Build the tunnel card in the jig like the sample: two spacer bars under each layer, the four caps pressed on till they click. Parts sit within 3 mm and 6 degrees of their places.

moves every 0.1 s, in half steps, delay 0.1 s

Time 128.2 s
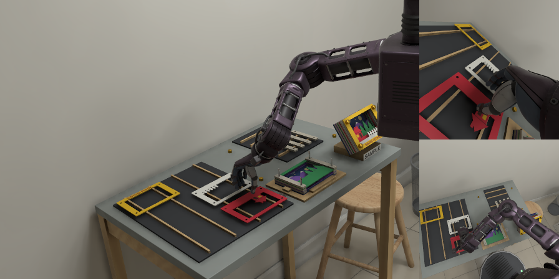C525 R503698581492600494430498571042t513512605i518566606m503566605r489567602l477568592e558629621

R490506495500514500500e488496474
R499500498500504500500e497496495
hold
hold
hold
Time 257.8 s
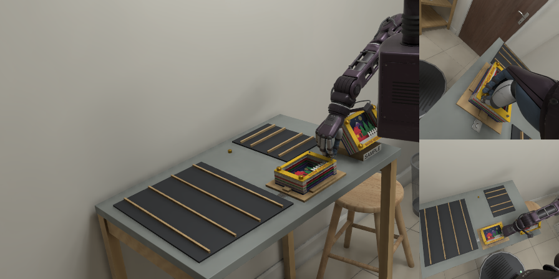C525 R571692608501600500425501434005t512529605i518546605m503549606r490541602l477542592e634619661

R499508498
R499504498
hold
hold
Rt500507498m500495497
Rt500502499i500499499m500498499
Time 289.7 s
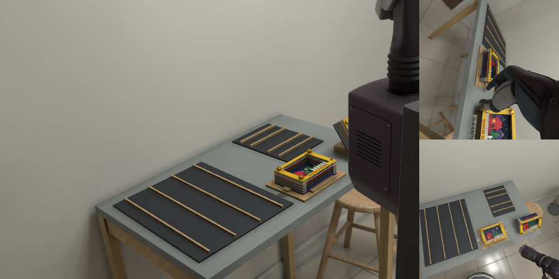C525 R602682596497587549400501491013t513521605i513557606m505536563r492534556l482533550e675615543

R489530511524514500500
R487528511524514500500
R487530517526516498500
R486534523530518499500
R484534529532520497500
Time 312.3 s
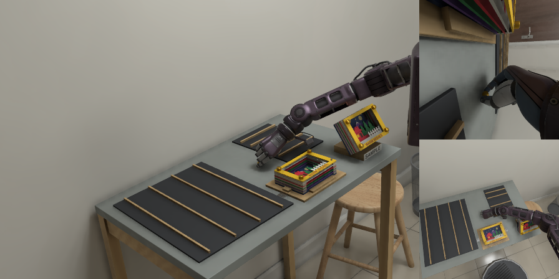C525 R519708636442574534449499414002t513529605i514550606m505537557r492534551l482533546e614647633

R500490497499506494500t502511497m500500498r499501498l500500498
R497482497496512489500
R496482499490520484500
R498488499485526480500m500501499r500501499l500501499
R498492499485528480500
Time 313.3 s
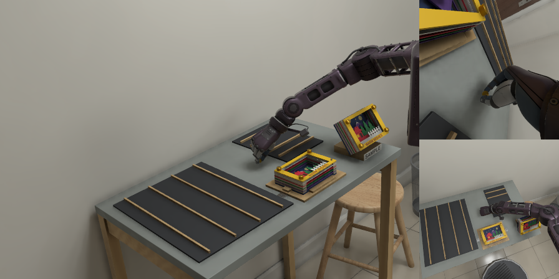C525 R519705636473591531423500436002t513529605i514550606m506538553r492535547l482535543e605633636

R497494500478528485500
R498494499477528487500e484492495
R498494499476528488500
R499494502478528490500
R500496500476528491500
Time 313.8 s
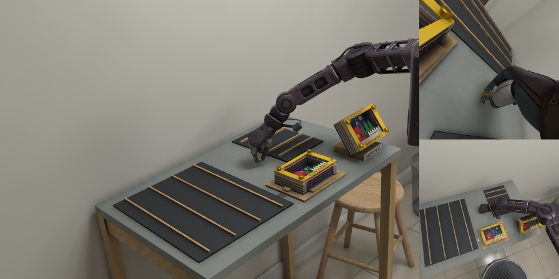C525 R519704636492598516409500458002t513529605i514550606m506538553r492535547l482535543e601630634

R498494499475528493500
R500496500475528493500
R502496501475528493500t503511497r500501499
R502498501475528496500
R504500501474528497500
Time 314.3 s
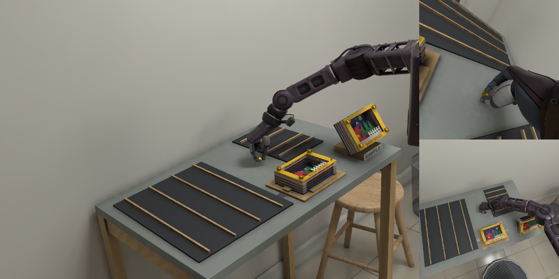C525 R519703636501600494402500483002t513529605i514550606m506538553r492536547l482535543e600632633

R504502501474528500500
R503502503474528500500
R503502500474528500500e509508502
R503502500475528503500
R503502500475528506500
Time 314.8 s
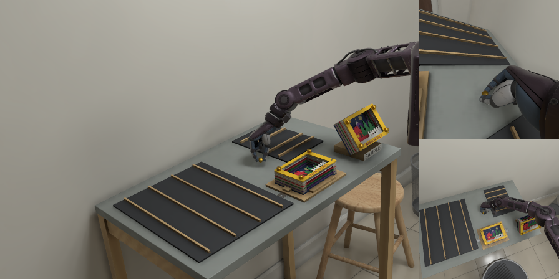C525 R519704636498595470400500508002t515529605i514550606m506538553r492536547l482535543e602635634

R504504501475528506500
R506504499475528506500
R504502498477526507500
R504502498477528510500t500510497
R506504499476528511500
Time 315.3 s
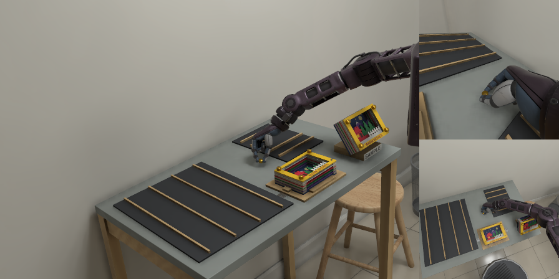C525 R520705636483586452406500533002t515529605i514550606m506538553r492536547l482535543e607638635

R506504499477528512500
R506504499478526511500
R503502497487516507500
hold
hold
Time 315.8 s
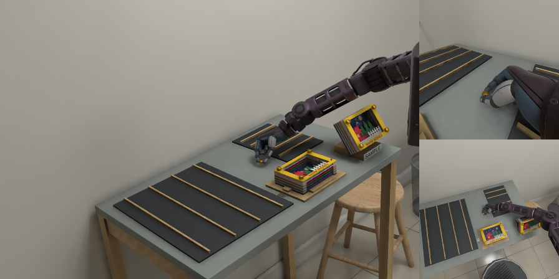C525 R520705636464573442416500554002t514529605i514550606m506538553r492536547l482535543e613644635

hold
R501504498
R501510498
R500514497502502501500
R500512497
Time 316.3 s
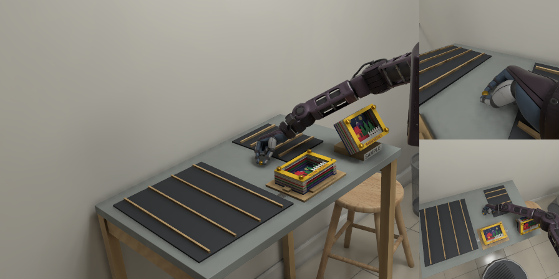C525 R520707636463573442416500554002t514529605i514550606m506538553r492536547l482535543e613645634

R500506497
R500500497
hold
hold
Rt500505498i500495498
Rt499500500i500499500
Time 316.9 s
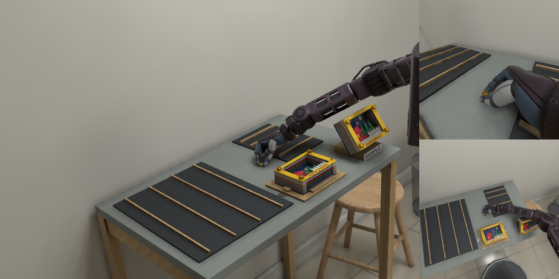C525 R520708636463573443416500554002t514529605i514551606m506538553r492536547l482535543e613647633

Rt500498500i500502500
Rt500496500i500504500
Rt500489499i500510499m500500502r500500501l500499501
Rt499486499i500513499m500499506r500497503l501498502
Rt498487499i499511499m500498506r500498505l500499504
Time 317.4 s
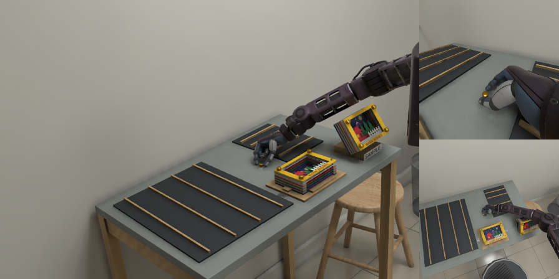C525 R520709636463573443416500554013t514522605i514558605m506538554r492536547l482534543e613647633

Rt498494500i499502500m500499506r500499503l500499503
Ri499498500m500500504r500500502
Rt498500500r500501503l500500501
R500492497501498498500t499505500i500498500r500500504l500500503
R500480497505492497500t500507500i501497500m500500499r500500501l501500502e496474512
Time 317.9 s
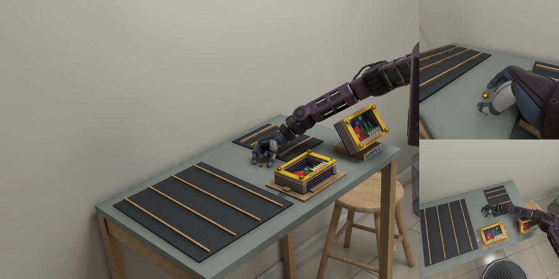C525 R520708636463573443416500554023t513514604i513563605m506536562r492534553l482533547e613647633

R498474499509486495500m500500498r500500499l501500500e490466512
R498480499516478493500t500505500i500496500m500500497r500500498l500500498
R497486497522474489500t499497500i499501500m500500502r500500502l500500502
R497490495523472490500r500500502l500500501
R497490495523472490500t500496500l500500501
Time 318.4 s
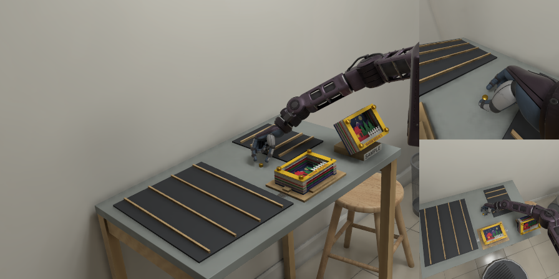C525 R520704636478583448408500539016t513520604i513560605m506536561r492534554l482533549e610640635

R498492496525470492500r500500501l500500501
R498492496523470493500
R498490496524472496500
R498490493524472496500
R499492492525472497500
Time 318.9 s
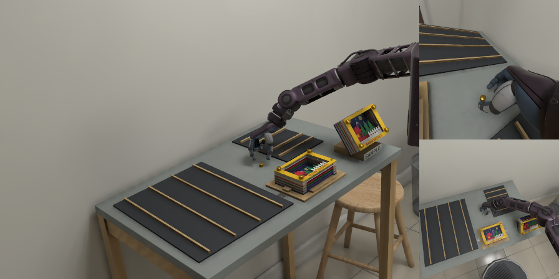C525 R520703636494593463401500514019t513517604i512562605m506536562r492534555l482533550e604636634

R501494493524472499500
R499492494523472500500
R499492494524472502500
R499492492526472503500e493482502
R499492492525472504500e493482502
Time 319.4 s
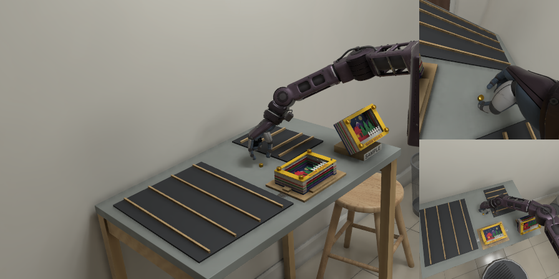C525 R520702635502599485401500488019t513517604i512562605m506536562r492534555l482533550e601633634

R500492490522472505500
R501492493517478504500
R503496497510488503500
hold
R501500498500500500500
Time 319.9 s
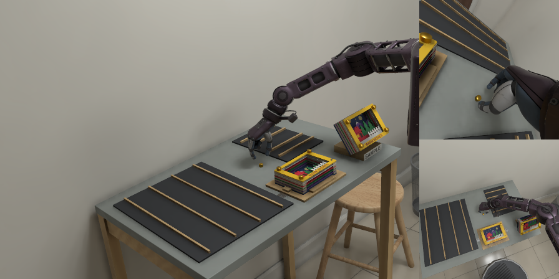C525 R520700635500600500405500469019t513517604i512562605m506536562r492534555l482533550e601630635

R500498497
Ri500501501
Rt500493501i500508501m499500508r500499504l500500501
Rt500487501i502517501m498511528r499501522l501498512
Rt500478500i504521499m497537540r497524543l499508532
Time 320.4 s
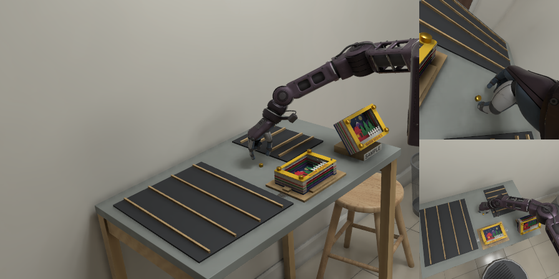C525 R520700635500600500405500470025t513514605i512567606m505536568r492533558l482533551e601630635

Rt500480499i504516499m498549532r497548541l494535539
Rt500486498i503510498m500542514r498548523l493552523
Rt500493498i502505498r500533504
Ri501503499m501508499l499524494
Ri501501500r501508498
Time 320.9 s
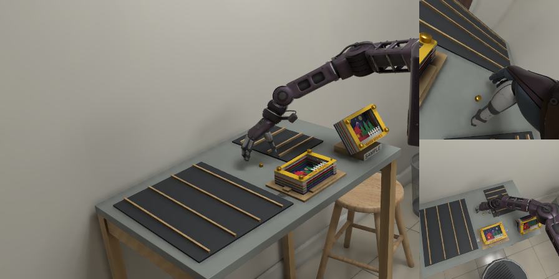C525 R520700635500600500405500470081t513490603i517588604m503588606r489585604l476581589e601630635

Ri500501500r500504499l500505497
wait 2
Rl500502499
Rt500514501i500487501m500491500r500491500l500492504
R501502496t500517501i500484501m500488500r500488500l500490505
R501504493t500515501i500487501m500488500r500489500l500490504
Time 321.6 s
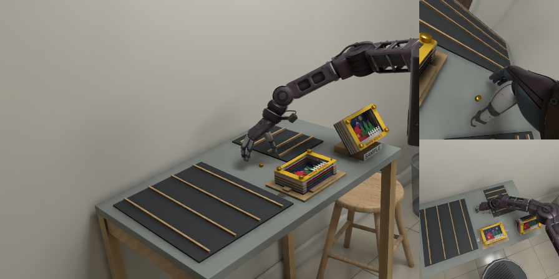C525 R520700635500600500405500470081t513493604i517586605m504587605r489588602l476585588e601630635

Rt500512500i500488500m500488500r500489500l501489502
Rt500513500i500488500m500488500r500488500l500487501
Rt500512500i500489500m500488500r500489500l500489500
Rt500511500i500489500m500488500r500488500l500490499
Rt500503500i500494500m500489500r500489500l500497500
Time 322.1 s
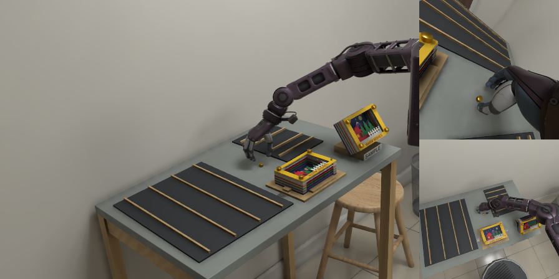C525 R520701634500600500405500470037t512516605i517563606m504567605r489568602l477564592e601630634

Rt500503500i500496500m500495500r500494500l500497500
Ri500497500m500500499r500496500l500498500
R500504497t501507498i500495499m500499499
R500520500t500501500i500499500m500499500
R500532500t500504499i500498499m500497500
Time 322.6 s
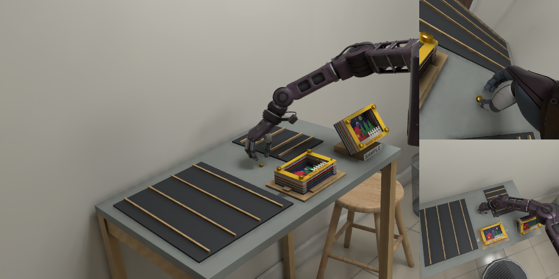C525 R519701634500600500405500470021t513522604i517555605m504558605r489557602l477558592e601630634

R498534499t500498500i500502500m500499500
R498526499t500499500i500502500
Rt500498501
R501502498
hold
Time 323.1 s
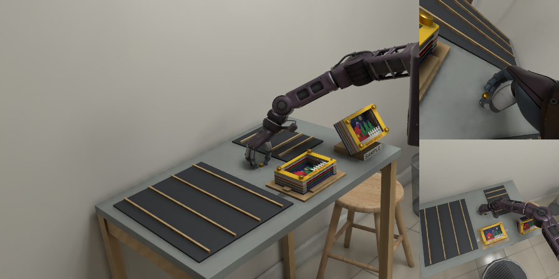C525 R519708635500600500405500470020t513523604i517555605m504556605r489557602l477558592e599636632

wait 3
Rt499498500
hold
Rt499497500
hold
Rt500503500i500496500m500496500r500494500l500495500
hold
Ri500495500m500496500r500494500l500495500
Rt500504500i500495500m500496500r500494500l500495500
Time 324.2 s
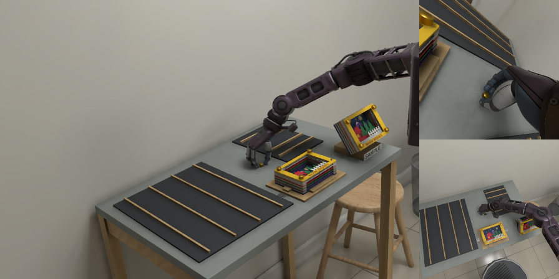C525 R519708635500600500405500470016t513524604i517553605m504553605r489552603l476554592e599636632

Rt500504500i500495500m500496500r500494500l500495500
Rt500504500i500495500m500496500r500494499l500495500
Rt500505500i500494500m500496500r500495499l501495500
Rt500501500i500499500m500496501l501495500
Rt500503499i500497499m499500500r500498500
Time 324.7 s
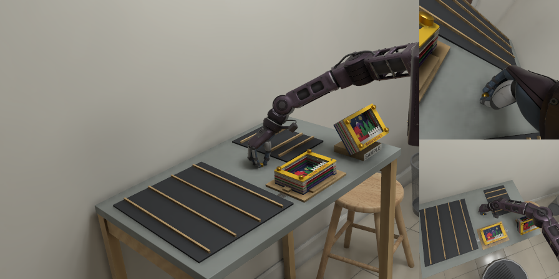C525 R519708635500600500405500470009t513527605i518548606m504548605r489543602l477546592e599636632

Rt500508498i500495498m500500499
Rt501512496i500493497m500499498l500499500
Rt501515495i499493497m500497498
Rt501513496
Ri499493498m500496499
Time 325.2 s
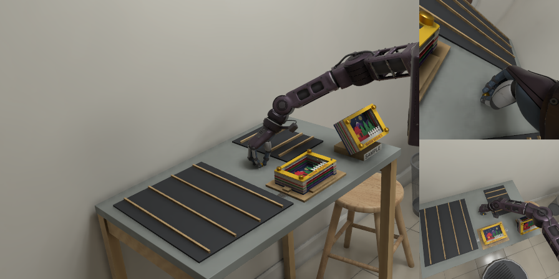C525 R519708635500600500405500470006t513529604i518546605m503549605r489542602l477543592e599636632

hold
Rm501495498
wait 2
R507472495501502498500
R515444491
R535430479502502501500e541428541
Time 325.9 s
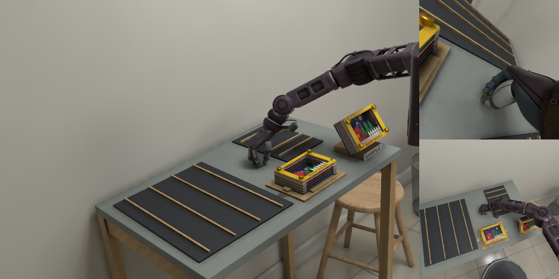C525 R520707635500600500405500470005t513529604i518546606m504548605r489542602l477543592e600634633

R559436468500504500500
R579448459
R586462454498504499500
R589476451498506499500
R591484450498506499500
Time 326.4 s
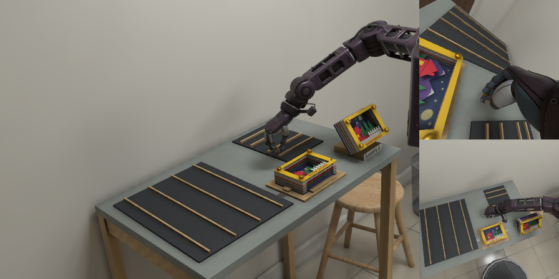C525 R535692627500600501404500473005t513529604i518546606m504548605r489542602l477543592e615616643

R591488450500504500500
R591492450500504500500
R590494452498504499500
R590498452498504499500
R574506459
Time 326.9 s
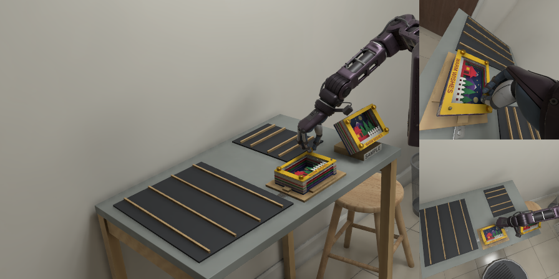C525 R559689615500600500402500478005t513529604i518546606m504549605r489542602l477543592e636616646

R556514468500502500500
R529510483
R511504493t500507498i500495498
hold
hold
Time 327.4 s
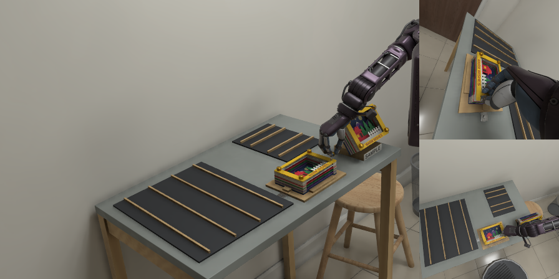C525 R572691608499600500402499480005t513529604i518546606m504548605r489542602l477543592e647619645

hold
hold
R495504496
R493508497
R495512496
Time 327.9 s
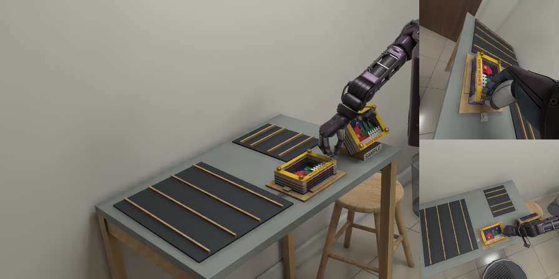C525 R571691608500600500402500480005t513529604i518545605m504548605r489542602l477543592e646620645

R498514499
hold
R500502497
R500500497
hold
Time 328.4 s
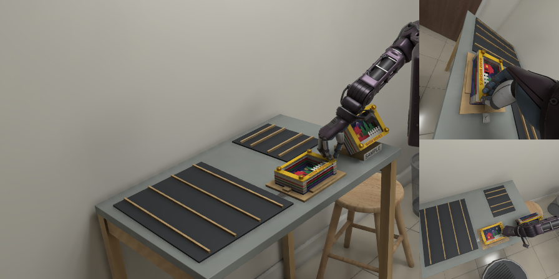C525 R571694608500600500402500480005t513529604i518545605m504548605r489542602l477543592e645621645

Rt500506498i499497499m500496498
Rt500502500i500499500m500499500
Rt500499500i500501500m500501500r500501500l500501500
Rt500497500i500503500m500503500r500504500l500504500
Rt500495500i500505500m500505500r500506500l500505500
Rt500494500i500510500m500506500r500509500l500510500
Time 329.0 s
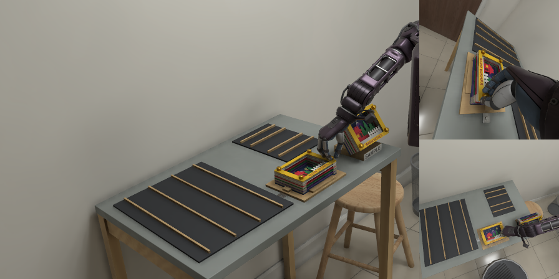C525 R571694608500600500402500480010t513526605i518548606m503551605r489544602l477546592e645621645

Rt500498500i500507500m500504500r500509500
Rr500508500l500507500
R500498497l500505500
R500488497l500503500e502488501
R497478497
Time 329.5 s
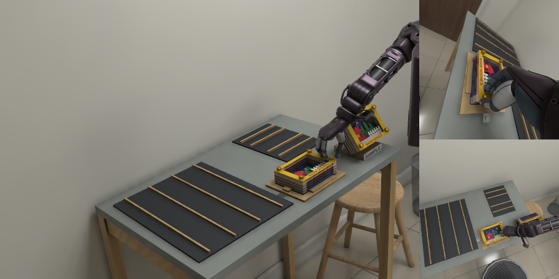C525 R571693608500600500402500480019t513523605i518555606m503556605r489555602l477557592e645621645

R483482499
R472490500
R477496500
hold
hold
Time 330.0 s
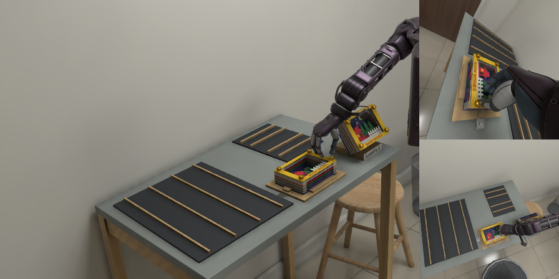C525 R567690608500600500402500480019t513524605i518555606m503556605r489556602l477557592e642619645

hold
R498500499
R497504500
R498522499
R500536497
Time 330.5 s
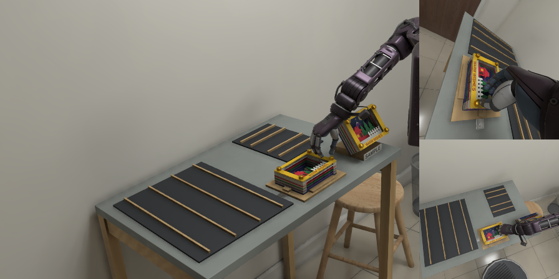C525 R567691609500600500402500480019t513524605i518555606m503556605r489556602l477557592e641619645

R500530497
hold
R499528504t503501501
hold
R499524504t504501501
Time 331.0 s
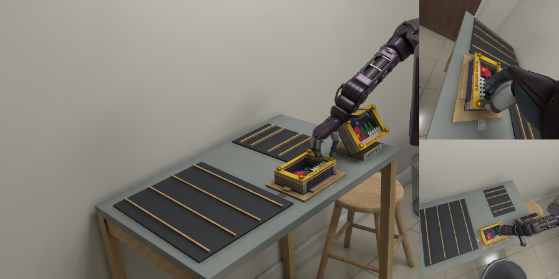C525 R567692608500600500402500479020t511523604i518555606m503556605r489556602l477557592e640620645

R499506504
R502490504t504501501
R517488501
R532494498t500499500
R528514497t498499500
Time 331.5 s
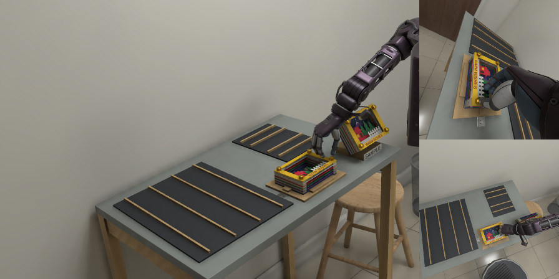C525 R569691609500600500402500480019t515524605i518555606m503556605r489556602l477557592e643619645

R511526496
R498520499
hold
hold
hold
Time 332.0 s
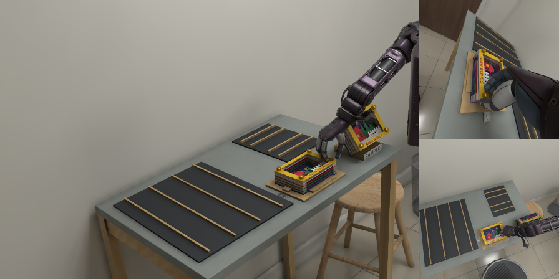C525 R571695609500600500402500479020t513523605i518555606m503556605r489556602l477557592e645621645

Rt500506500i499494500m500495500r500496500l500495500
hold
Rt500506500i500494500m500495500r500495500l500495500
R500500497t500506500i500499500m500494500r500495500l500495500
Rt500506500m500496500r500495500l500495500
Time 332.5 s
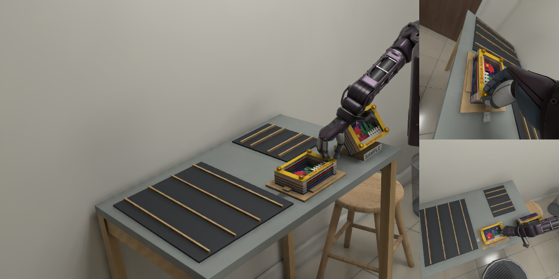C525 R571694609500600500402500480009t513529605i518551606m503551606r489551602l477552592e645621645

Rt500505498i500495499m500499499r500494500l500494500
Rt501509496i500492498m500498498
Rt501510496m500497498
Rt500508497i499494498
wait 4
R500502500
Rt501508497
Ri500494497m501496498
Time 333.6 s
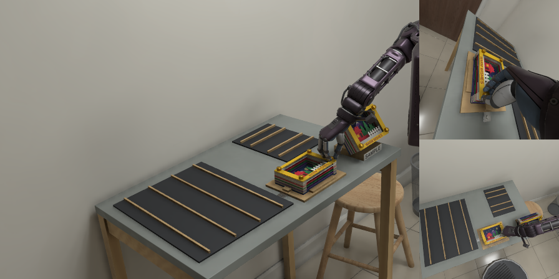C525 R571695608500600500402500479006t513531604i518550606m503550606r489544602l476545592e645621645

Rt501510497i500493497
Ri499492497
R498500499
R498496499
R500492500t500510496
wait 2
R500496497
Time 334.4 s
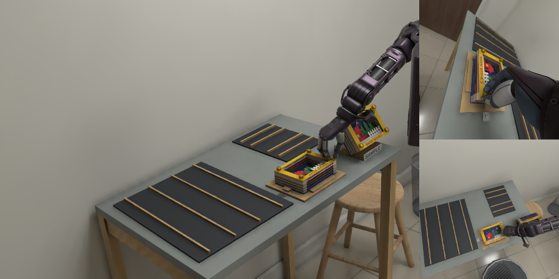C525 R571694609500600500402500480006t513532604i517550605m504551605r489544602l476545592e646621645

hold
hold
R500502497
R500506497
hold
hold
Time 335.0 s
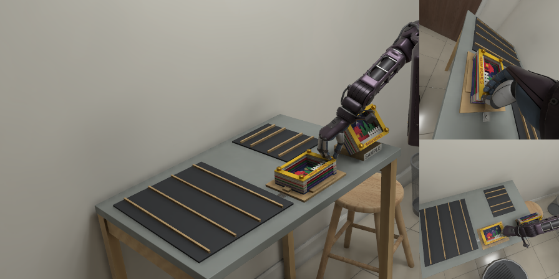C525 R571694608500600500402500479006t513531604i517549605m504551605r489544602l476545592e645621645

hold
Rt500505499i500496499m500498499
Rt500501500i500500501m500500501
Rt500498500i500502500m500502500r500502500l500502500
R500500500t500496500i500504500m500504500r500505500l500505500
Rt500489500i500511499m500511499r500511500l500514500
Rt500479500i500522499m500516500r500522500l501521501
Ri500517499m500515500l500520500
Rt500489500i500509500l501511499
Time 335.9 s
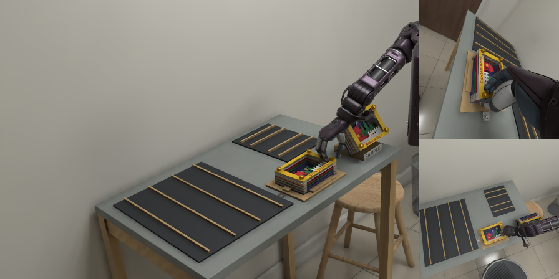C525 R571694609500600500402500480030t513519605i517562606m503561605r489556602l476559593e645621645

Rr500507500l500506499
hold
hold
hold
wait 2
R500484497
